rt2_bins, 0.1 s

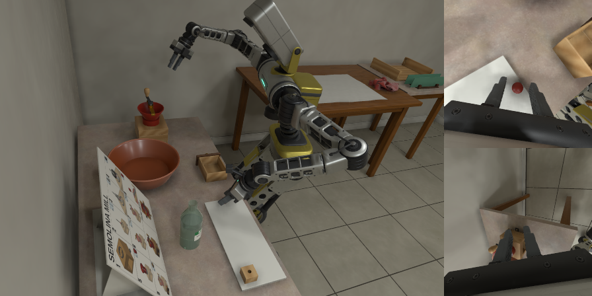R 508 -315 244, 46 25 -86, -75 -40 -52, 22. L 284 400 33, 47 -28 -84, -51 -86 0, 44. Base. Camera 472 1246 856, -14 -81 -57, -99 9 12

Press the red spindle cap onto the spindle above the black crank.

0 128 128 128 128 128 128 204 128 128 127 128 128 128 154 128 128 128
